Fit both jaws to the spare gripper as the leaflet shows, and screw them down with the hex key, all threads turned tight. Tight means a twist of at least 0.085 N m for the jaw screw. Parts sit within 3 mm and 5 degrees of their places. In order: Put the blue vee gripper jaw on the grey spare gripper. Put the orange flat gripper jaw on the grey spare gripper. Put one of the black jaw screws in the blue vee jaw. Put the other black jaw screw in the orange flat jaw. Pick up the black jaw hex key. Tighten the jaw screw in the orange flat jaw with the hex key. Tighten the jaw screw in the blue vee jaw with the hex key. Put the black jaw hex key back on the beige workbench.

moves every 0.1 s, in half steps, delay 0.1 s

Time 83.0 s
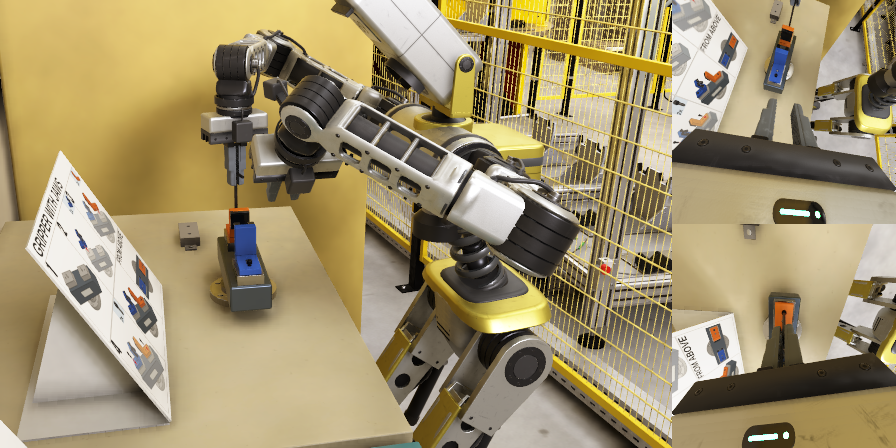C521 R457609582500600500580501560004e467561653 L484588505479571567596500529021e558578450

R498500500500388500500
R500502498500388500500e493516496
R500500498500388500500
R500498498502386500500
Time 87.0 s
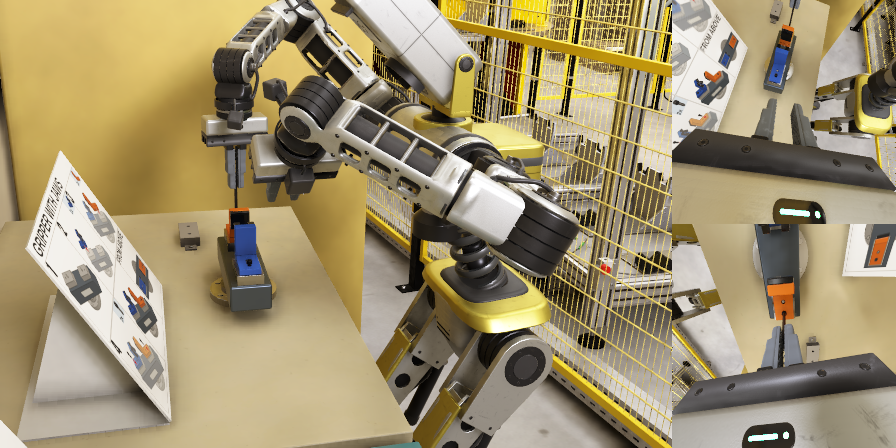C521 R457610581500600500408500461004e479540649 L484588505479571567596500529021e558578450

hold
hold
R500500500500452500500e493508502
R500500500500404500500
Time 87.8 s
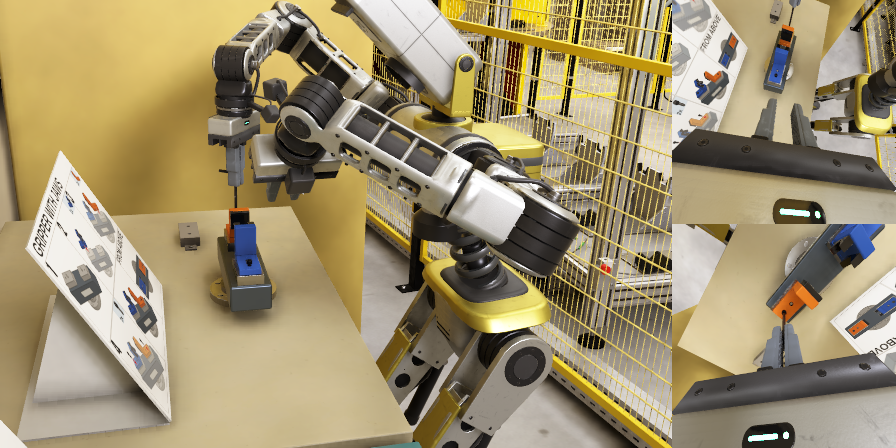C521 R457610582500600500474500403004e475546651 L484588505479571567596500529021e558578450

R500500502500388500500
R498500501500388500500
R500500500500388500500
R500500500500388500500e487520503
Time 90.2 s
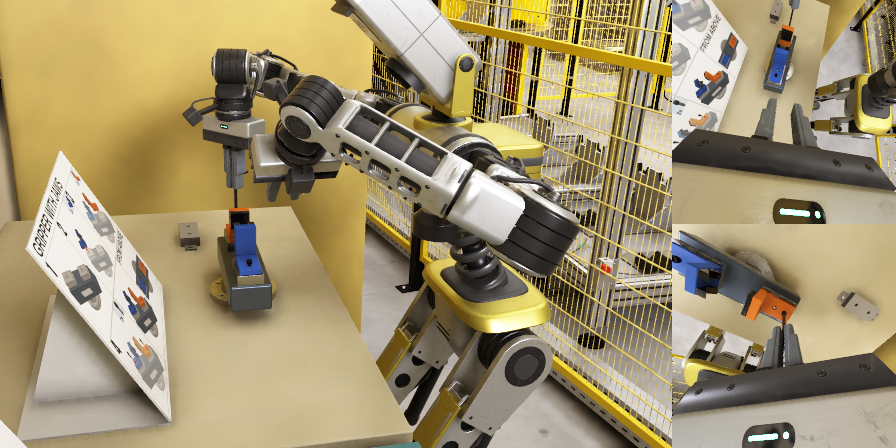C521 R457611581500600500419500558004e462571652 L484588505479571567596500530021e558578450

hold
R500500500500548500500e504488501
R500500500500596500500
R500500502500612500500
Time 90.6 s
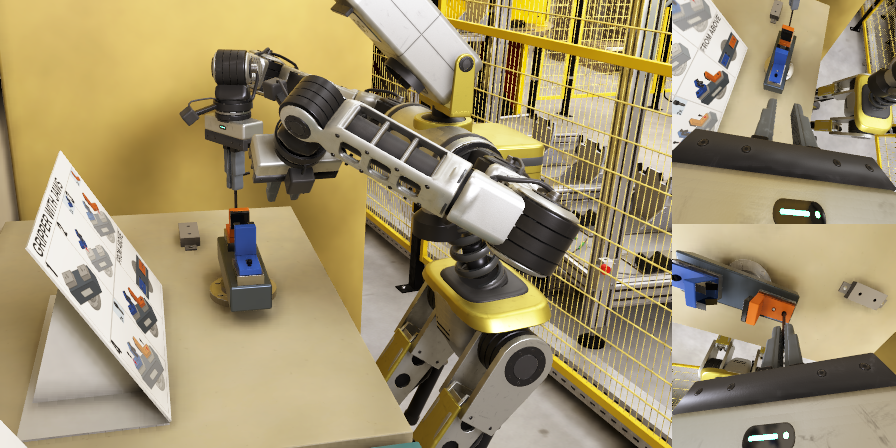C521 R457611581500600500436500576004e463570652 L484588505479571567596500529021e558578450

R500500502500612500500e508480502
R500500500500614500500
R502500500500614500500
R502500500500612500500e508482502
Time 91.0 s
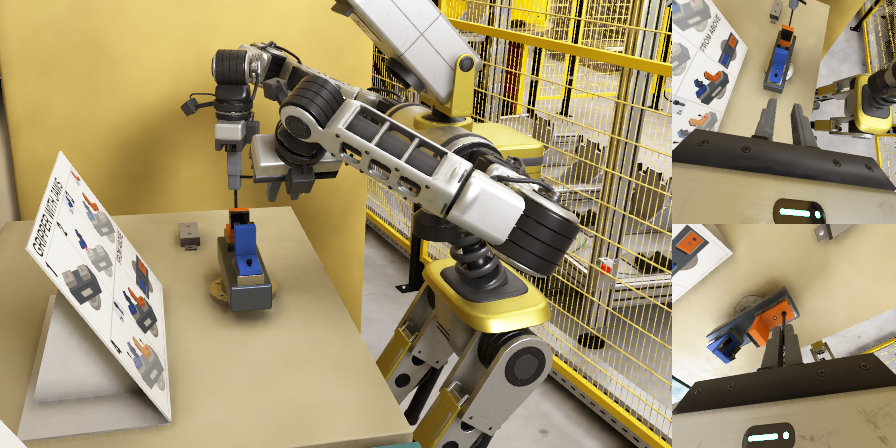C521 R457611582500600500516500599004e464567653 L484588505479571567596500529021e558578450

R502500500500612500500
R502500500500614500500
R502500500500614500500e510478501
R500500500500612498500
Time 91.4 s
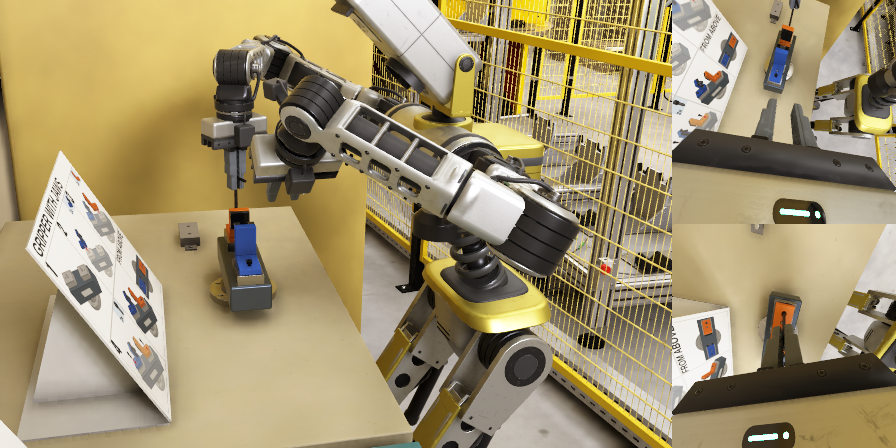C521 R457611582500600500585500553004e466563653 L484588505479571567596500530021e558578450

R500500500500612500500
R502500500500614500500e512476501
R502500500500614500500
R502500500500612500500
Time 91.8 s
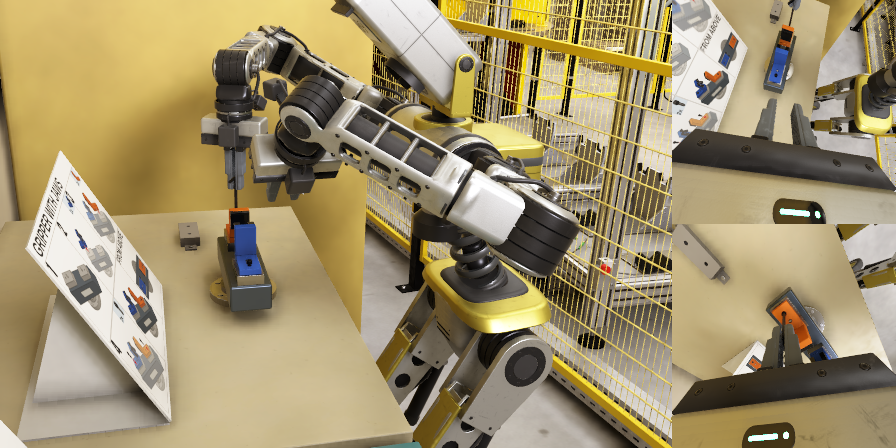C521 R457611582500600500595500470004e468558653 L484588505479571567596500529021e558578450

R500500500500612500500
R500500500500612500500e514474495
R500500500500614500500
R500500498502614500500
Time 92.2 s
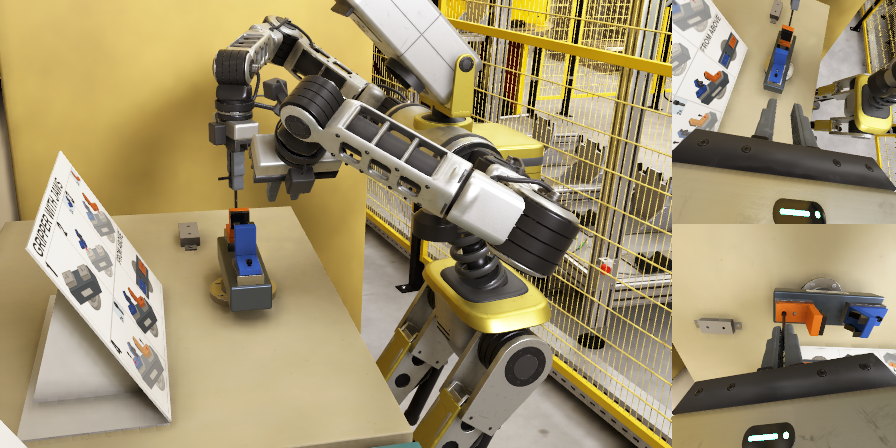C521 R457611582500600499540499408004e471553653 L484588505479571567596500529021e558578450

R500500498502612500500e515472489
R500500500500612500500
R500500500500614500500
R500500500500614500500e519470488
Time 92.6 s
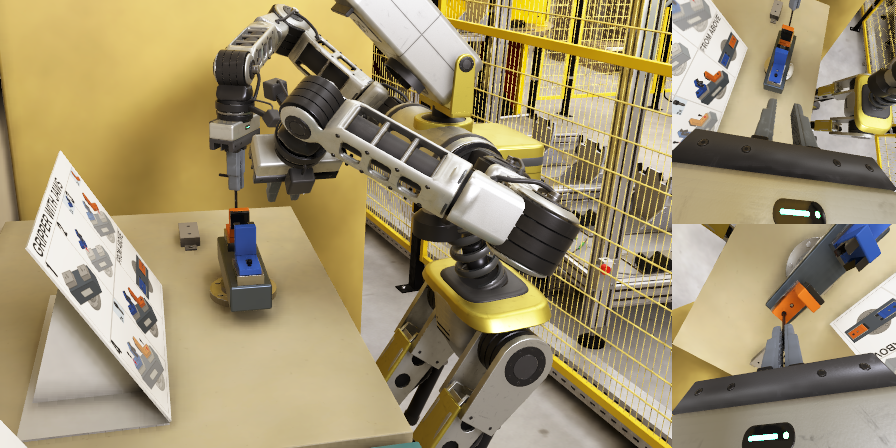C521 R457611581500600500457500410004e474548651 L484588505479571567596500529021e558578450

R500498500500602500500
R500494500
R500488500500504498500
R500490500500490498500
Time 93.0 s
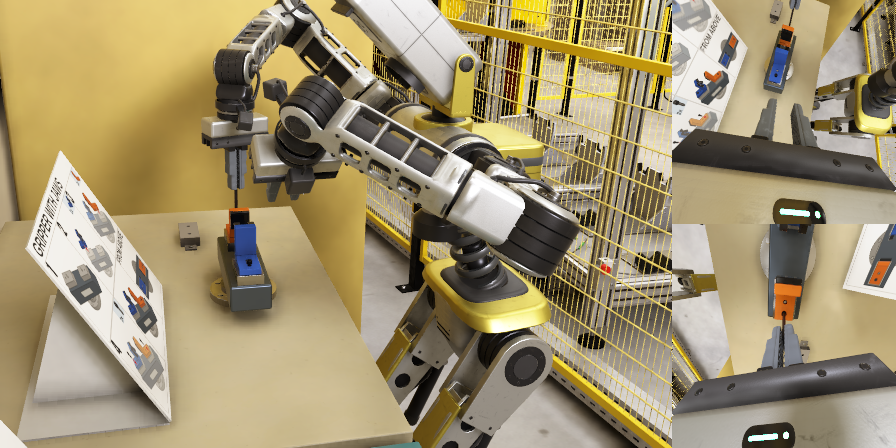C521 R457611581500600500416500446004e477543650 L484588505479571567596500529021e558578450

R500496500500494500500
hold
R500500500
R500500500500492500500
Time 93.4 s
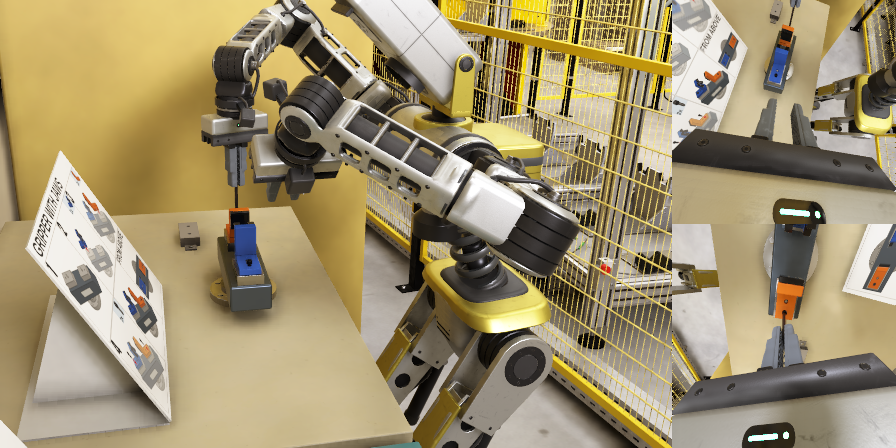C521 R458610581500600500418500443004e477543650 L484588505479571567596500529021e558578450

R500500500500452500500
R500500502500410500500
R500500502500392500500e483524508
R500500500500388500500
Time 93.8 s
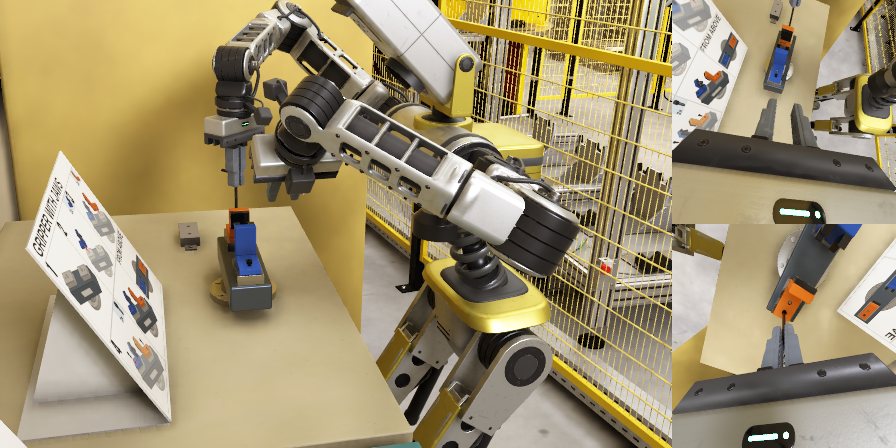C521 R457610582500600500452500412004e475546651 L484588505479571567596500530021e558578450

R500500500500388500500
R500502502500388500500
R500500502500388500500e488522505
R500500500500388500500
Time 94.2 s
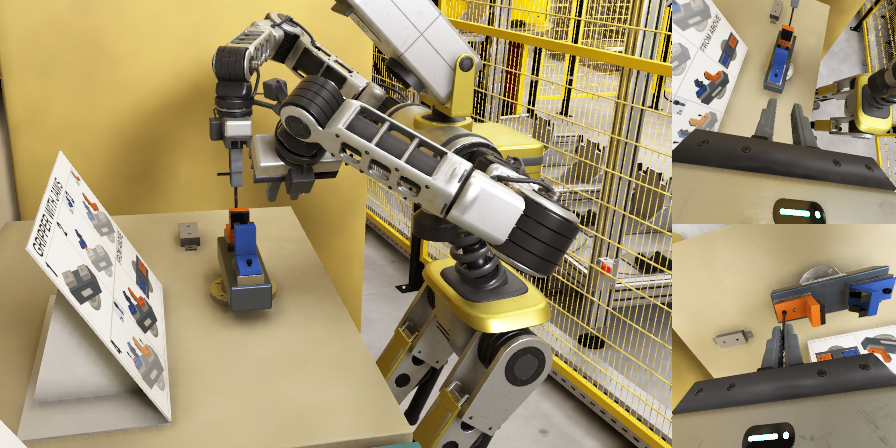C521 R457610582500600500524500403004e471552652 L484588505479571567596500530021e558578450

R500500500500388500500
R498500501500388500500e489520503
R500500500500388500500
R500500500500388500500
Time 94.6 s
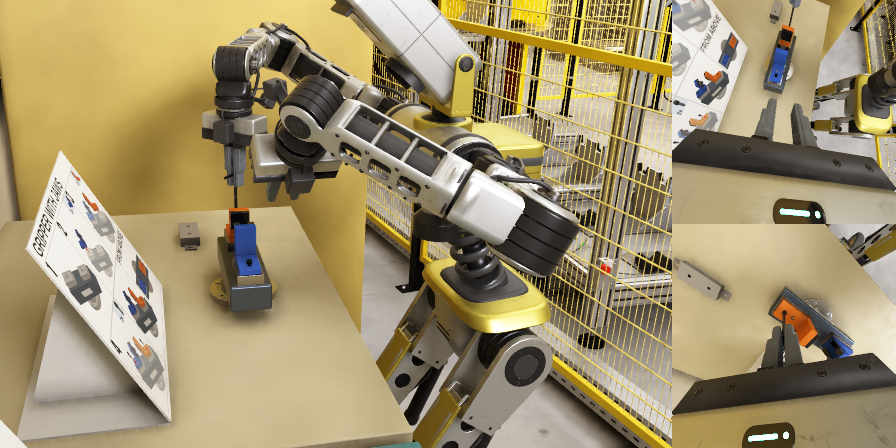C521 R457610582500600500593500464004e469556653 L484588505479571567596500529021e558578450

R500500500500388500500
R498500500500388500500e492518500
R498500500500388500500
R498500500500388500500
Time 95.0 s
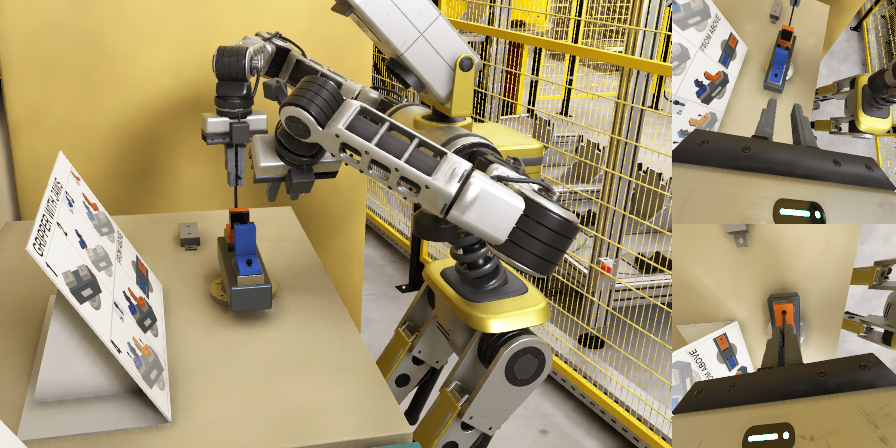C521 R457610582500600500588500547004e466561653 L484588505479571567596500530021e558578450

R500500500500388500500e492516498
R500500500500388498500
R500500498500388500500
R500500498500388500500e493516496
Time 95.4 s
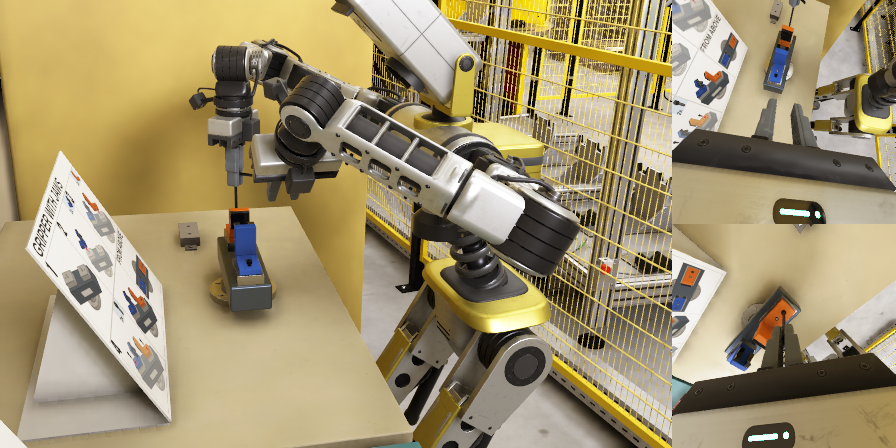C521 R457610582500600500523500597004e465565653 L484588505479571567596500529021e558578450

R500500498500388500500
R500500500500388500500 L500500500
R500500500500388500500e495514497
R500502500500392500500
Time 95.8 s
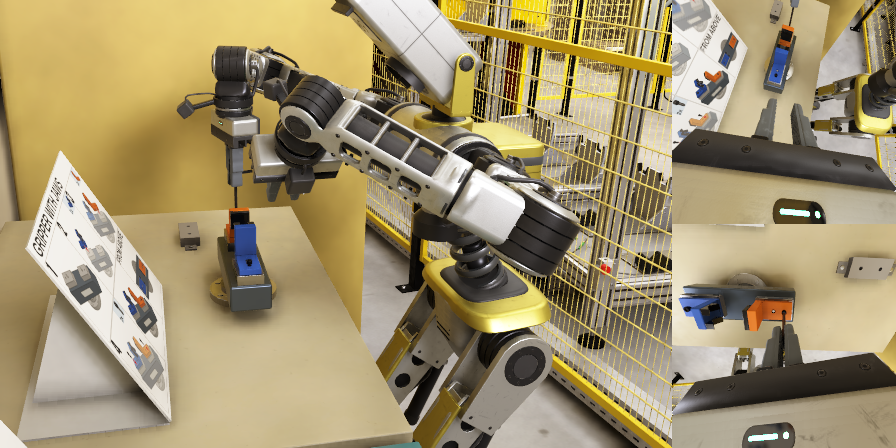C521 R457610582500600500442500582004e463570652 L484588505479571567596500530021e558578450

R500502498500420500500
R500504498500454500500
R500506500501480502500
R502508500
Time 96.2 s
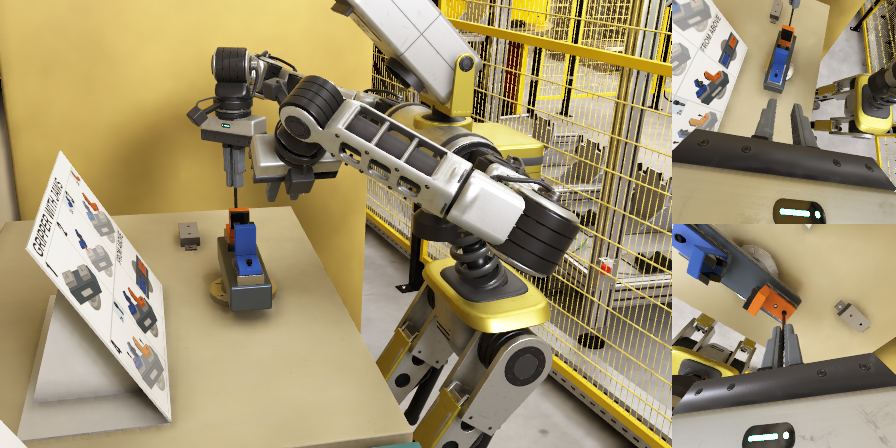C521 R457610581500600500410500543004e462572651 L484588505479571567596500530021e558578450

R500506500500500500500
hold
hold
R500500500500500500500
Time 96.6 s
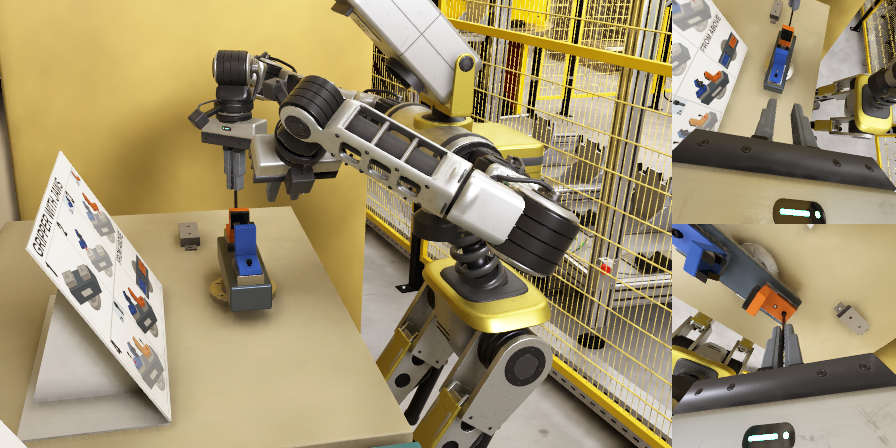C521 R457611581500600500409500542004e462573651 L484588505479571567596500529021e558578450

R500500500500508500500
R500500502500548500500e505486503
R500500502500590500500
R500500502500608500500
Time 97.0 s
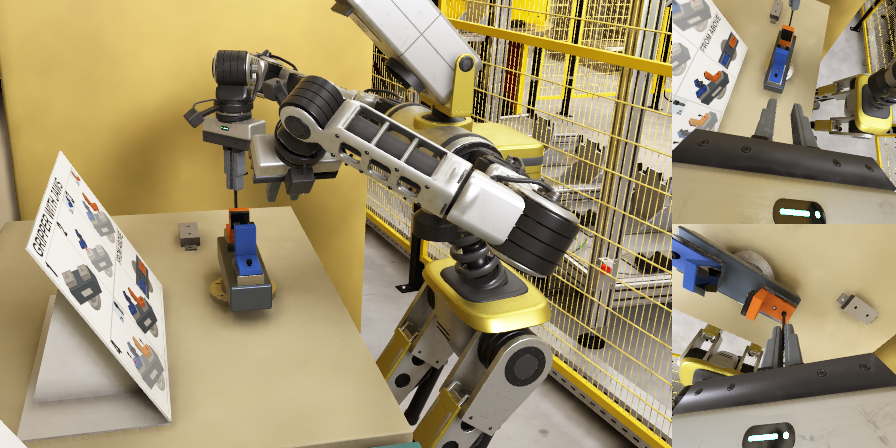C521 R457611581500600500423500563004e462572652 L484588505479571567596500529021e558578450

R500500502500612500500
R500500502500612500500e506482500
R500500500500612500500
R500500500500612500500
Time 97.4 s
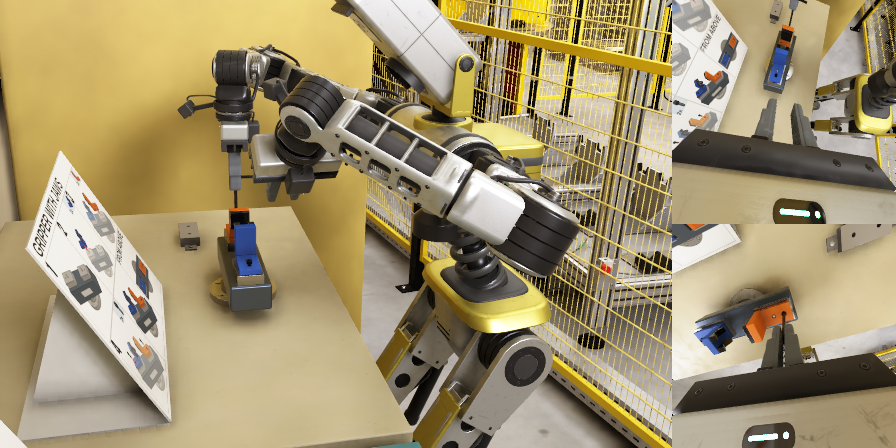C521 R457612582500600500496500600004e463569653 L484588505479571567596500529021e558578450

R500500500500612500500e508480502
R500500500500614500500
R500500500500614500500
R500500500500612500500e510480502
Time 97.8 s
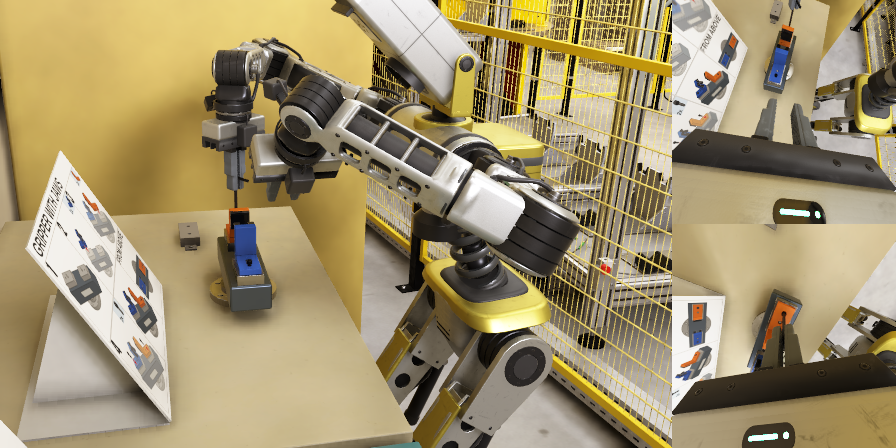C521 R457612582500600500573500568004e465565653 L484588505479571567596500529021e558578450

R502500500500612500500
R502500500500612500500
R500500500500612500500e510478501
R500500500500612500500
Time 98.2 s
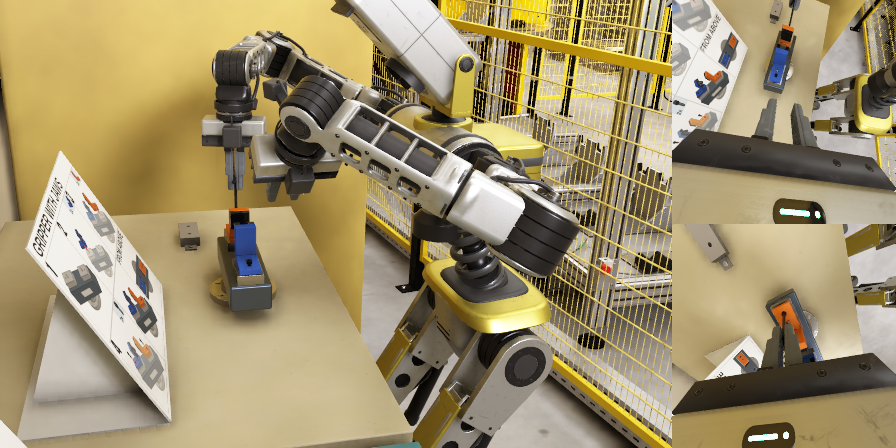C521 R457612582500600500600500490004e467561653 L484588505479571567596500529021e558578450

R500500500500614500500
R500500500500614500500e513476497
R500500500502612500500
R500500498502612500500
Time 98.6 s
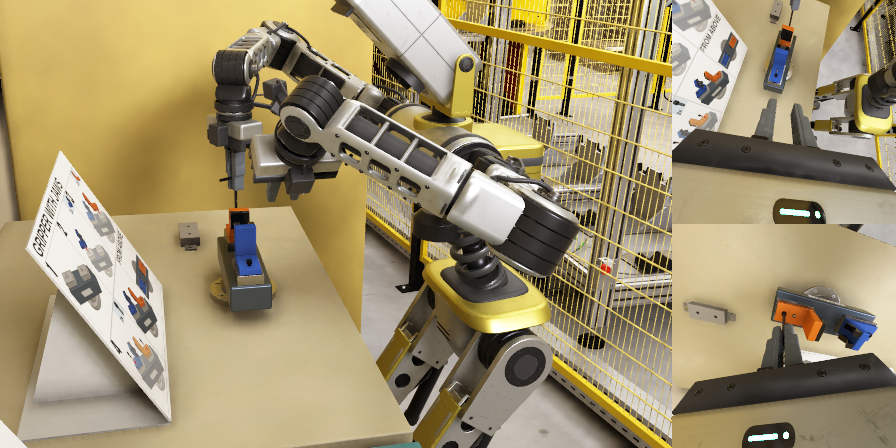C521 R457612582501600499558499418004e469556653 L484588505479571567596500529021e558578450

R500500498502612500500
R500500500500612500500e516472494
R500500500500612500500
R500500500500612500500
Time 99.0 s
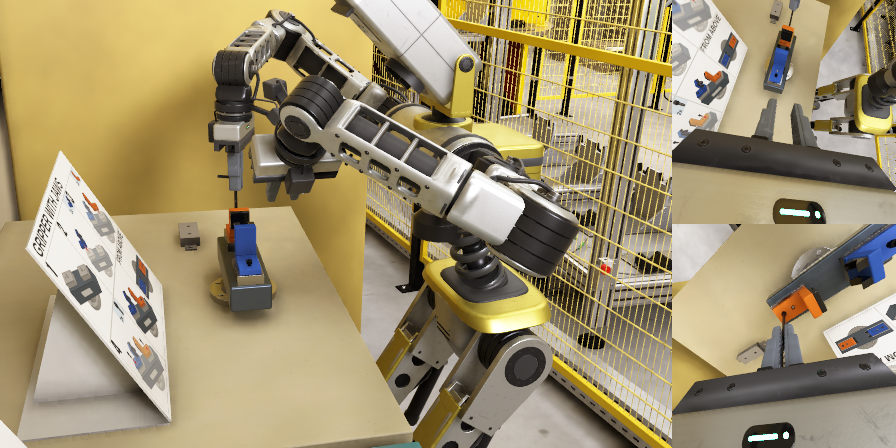C521 R457612582500600499476500403004e472550652 L484588505479571567596500529021e558578450

R500498500502604500500
R500494500
R500488500500502500500
R500490500500488500500
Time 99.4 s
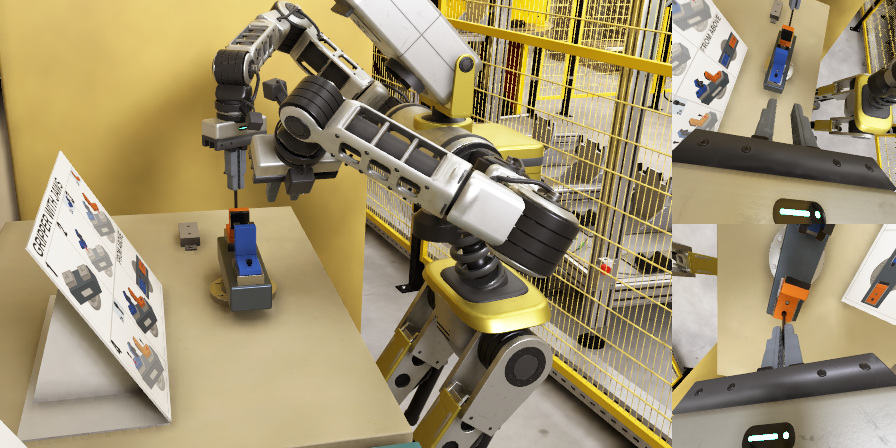C521 R457611581500600500429500430004e475546651 L484588505479571567596500529021e558578450

hold
R500500500
hold
R500500500500492500500
R500500500500452500500
